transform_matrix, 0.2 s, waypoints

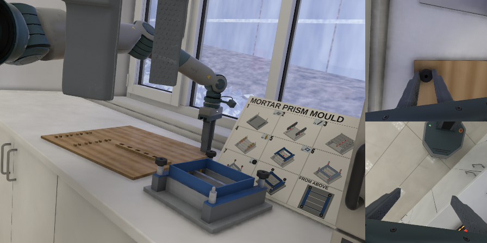R 496 -164 347, 0 0 -100, 0 100 0, 128. L 441 862 27, 0 0 -100, -28 -96 0, 30. Base. Camera 575 -384 361, -19 96 -19, 97 21 13
right matrix: -1.000 0.000 -0.002 0.496 0.000 1.000 -0.001 -0.164 0.002 -0.001 -1.000 0.347; gripper: 0.128
left matrix: 0.959 -0.283 0.003 0.441 -0.283 -0.959 0.004 0.862 0.002 -0.004 -1.000 0.027; gripper: 0.030
base: 0.000 0.000 0.000

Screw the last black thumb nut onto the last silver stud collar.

right matrix: -1.000 0.000 -0.001 0.496 0.000 1.000 0.000 -0.164 0.001 0.000 -1.000 0.347
left matrix: 0.956 -0.294 0.005 0.443 -0.294 -0.956 0.009 0.852 0.002 -0.010 -1.000 0.057; gripper: 0.000
